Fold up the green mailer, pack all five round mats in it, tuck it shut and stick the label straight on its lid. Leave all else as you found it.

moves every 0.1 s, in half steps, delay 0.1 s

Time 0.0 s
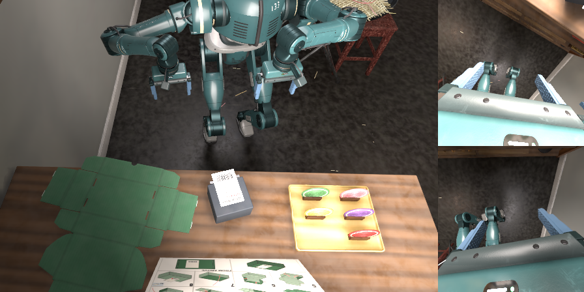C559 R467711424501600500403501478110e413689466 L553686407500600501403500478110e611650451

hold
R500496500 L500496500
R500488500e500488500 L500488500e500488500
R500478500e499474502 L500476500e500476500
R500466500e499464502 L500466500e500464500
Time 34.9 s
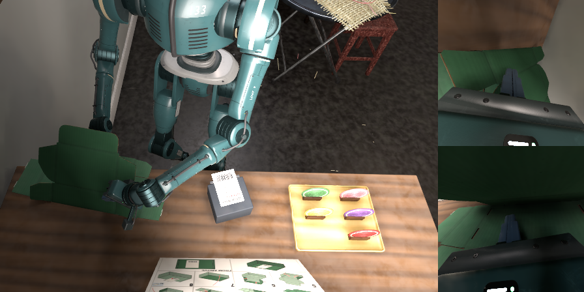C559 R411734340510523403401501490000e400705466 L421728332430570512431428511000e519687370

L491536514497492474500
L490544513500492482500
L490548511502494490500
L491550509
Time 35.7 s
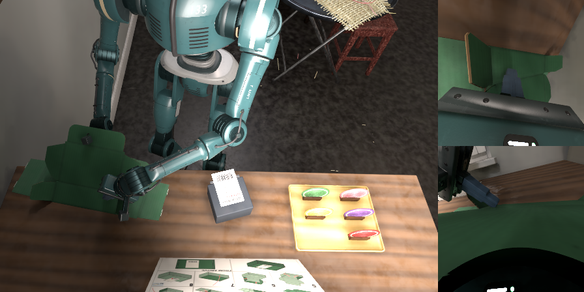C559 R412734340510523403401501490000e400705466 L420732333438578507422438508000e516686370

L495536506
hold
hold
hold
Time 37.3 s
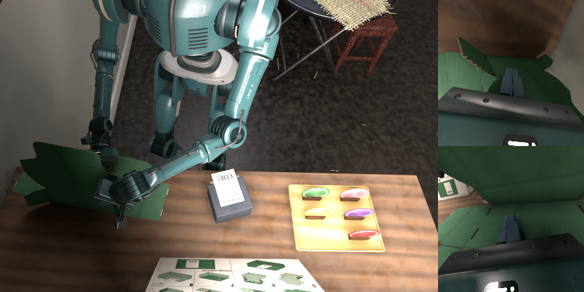C559 R411734340510523403401501490000e400705466 L424721320434575506425434505000e517681365

L529510434502490519500
L528518431501488512500
L523522436499488502500
L513516462
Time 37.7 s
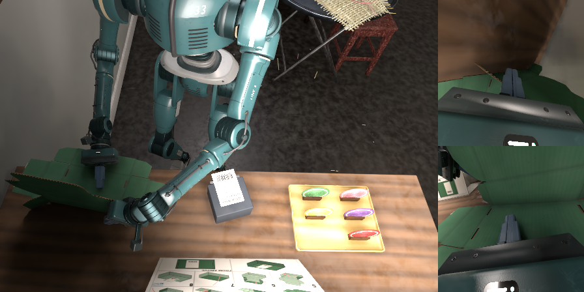C559 R411734340510523403401501490000e400705466 L430724307427569501431427499000e518678363

L501506487500498500500
hold
hold
L504526497
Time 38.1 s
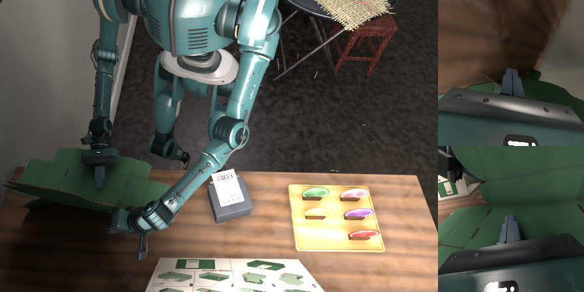C559 R411734340510523403401501490000e400705466 L431724305427569500431427498000e517678363

L507546499
L509554500501502498500
L510550502500504500500
L517532515500506500500
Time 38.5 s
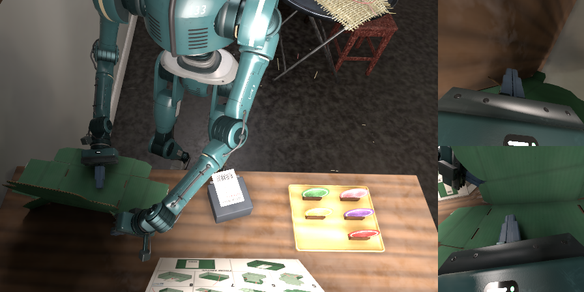C559 R411734340510523403401501490000e400705466 L433733305428569500431428499000e515678364

L529516529500506500500
L531506532501504498500e559536514
L524506533
L514504546
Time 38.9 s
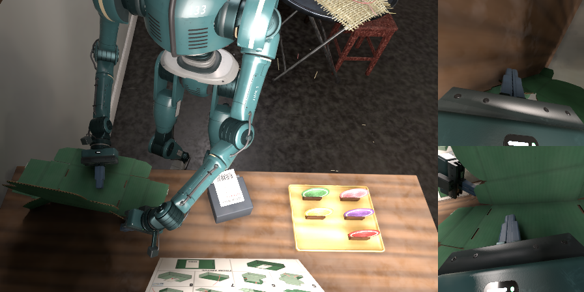C559 R411734340510523403401501490000e400704466 L439735311428569502431428501000e526686367

L508504559
L497506563500486500500
L484506559500472500500
L467504553502466501500
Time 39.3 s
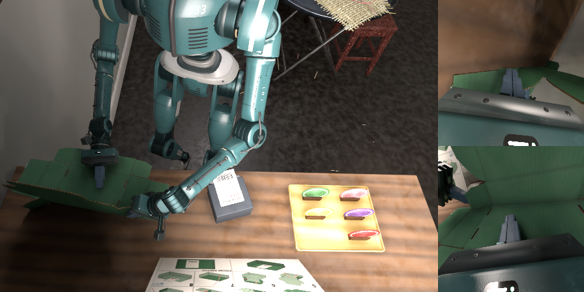C559 R411734340510523403401501490000e400704466 L439736325428569495431428494000e536695376

L454502542502466501500
L443502528502464501500
L439502513500464500500
L438502495500466500500
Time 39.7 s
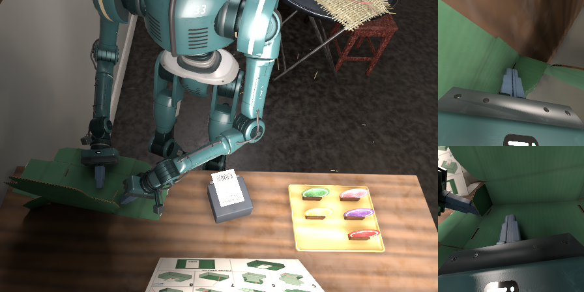C559 R411734340510523403401501490000e400704466 L428735332432569476435428476000e529700385

L442502482500470500500
L452502471500480500500
L466502469500496500500
L484500486497514496500
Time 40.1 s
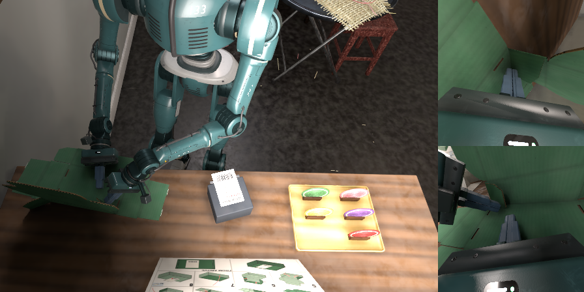C559 R411734340510523403401501490000e400704466 L419735328436569467439428467000e516698386

L497498512493528490500
L503498526493534488500
L503496528492534489500
L503498526492534489500
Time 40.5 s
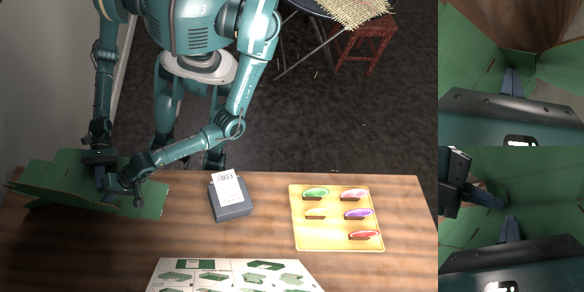C559 R411734340510523403401501490000e400704466 L419734332435572477429431486000e519696382

L501500527492534489500e514486475
L499504526493534488500e509486476
L496508527493534488500
L494512526494534489500
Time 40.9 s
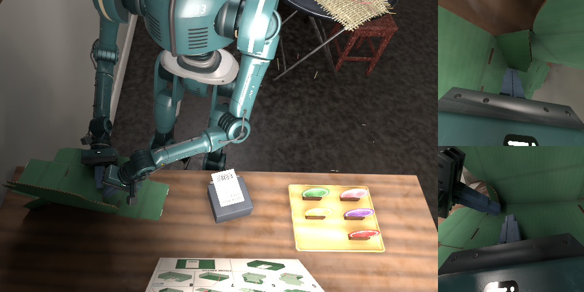C559 R411734340510523403401501490000e400705466 L419734339436576489423437510000e521694378

L494516522493532490500
L496528514496520494500
L496536503499508497500
L498528499
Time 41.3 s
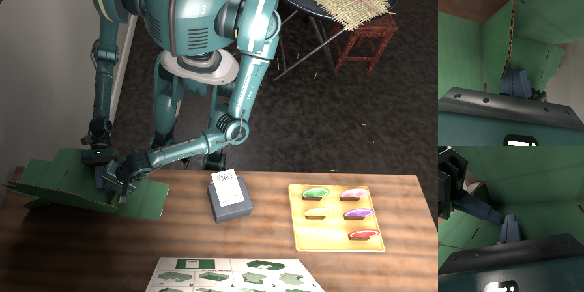C559 R411734340510523403401501490000e400705466 L419737342438578496423441525000e520692376

hold
hold
hold
R501518512
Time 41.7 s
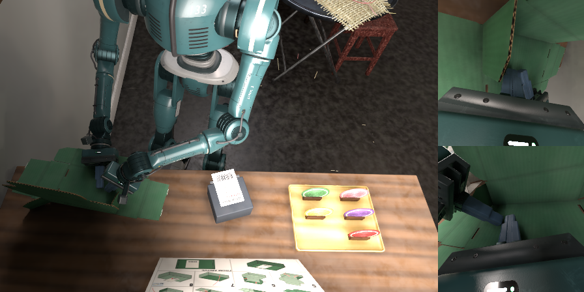C559 R411734340510523403401501490000e400705466 L419737342438578496424440525000e520692376

R500490515520500500500
R496482518526498501500
R492480523531496504500e513500510
R491490529537496506500
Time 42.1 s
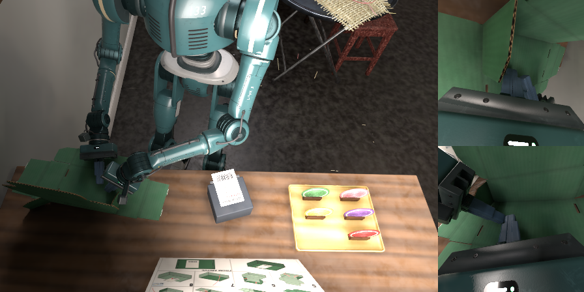C559 R411730345512542410401501487000e404705470 L419737342438578497423441525000e520692376

R491492529537496506500
R489492528535496505500
R487492527535494505500
R489494528537494506500
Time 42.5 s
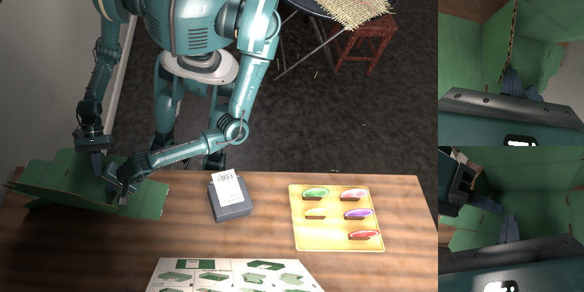C559 R410728351513562423401501484000e400704468 L419737342438578497424441525000e520692376

R491494529537496506500
R491494529535496505500
R489492528532494506540
R487494527515484511540
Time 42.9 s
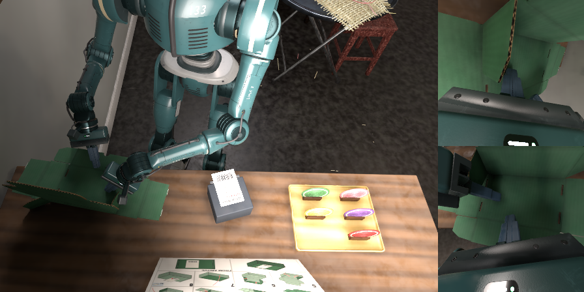C559 R408725358512581442402500479006e394702462 L419737342438578497424441525000e520692376

R488498525496474514540
R488502525486470516540
R486500525482468516500
R487500527482468516500
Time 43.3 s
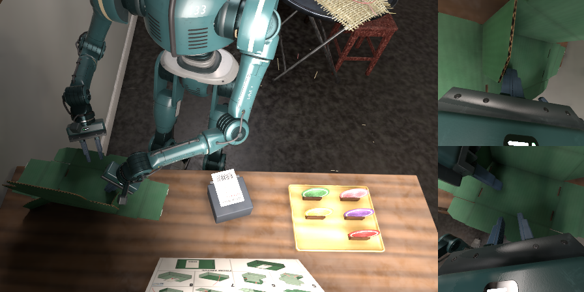C559 R405725364516576437410484459042e386697471 L419737342438578497424441525000e520692376

R488498525484468515500e469466547
R488498525484468515500
R486498525483468517500
R488500525483468517500
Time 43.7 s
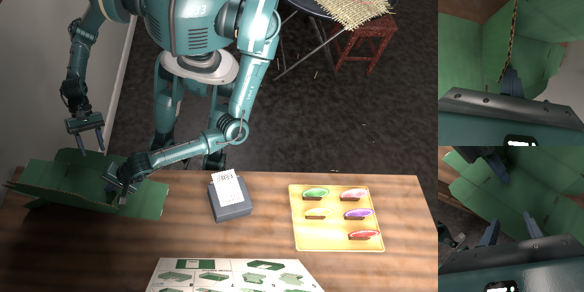C559 R403724369521571433423469444050e379688480 L419737342438578497424441525000e520692376

R488500525483470517500
R486502526483470517500
R487504527484468515500
R487512523484468515500
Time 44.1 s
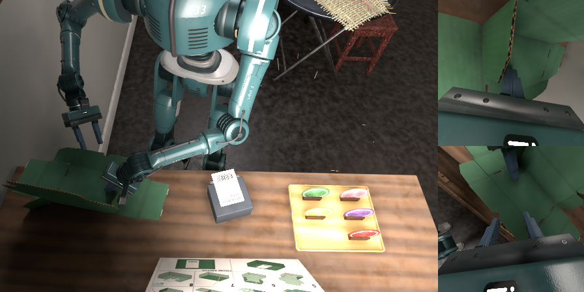C559 R401724376529565429445451433050e370675486 L419737342438578497424441525000e520692376

R490518517482468514500
R493524510482468516500
R494530504483468517500e469464472
R494532499483468517500e483488475
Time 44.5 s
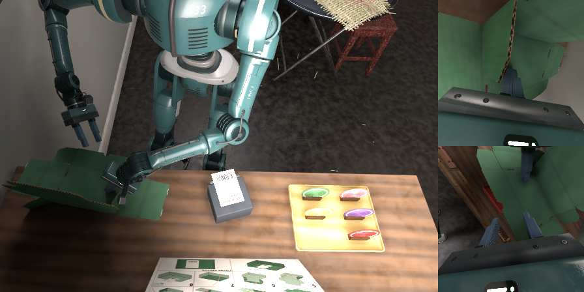C559 R400728378536560429465438430050e362664483 L419737342438578497424441525000e520692376

R495532496483470517500e503516488
R499530493485474513500
R499528488489480508500
R494522466496490505500
